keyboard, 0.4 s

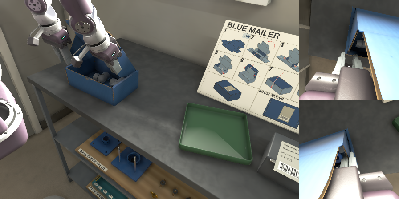R -104 366 636, 26 88 40, 79 4 -62, 6. L -307 381 721, 10 98 18, 84 1 -54, 26. Base. Camera 505, 2 62 79, 100 -4 0

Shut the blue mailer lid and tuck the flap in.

R> x6 L> a7 r27 s31 k1 e16 j4
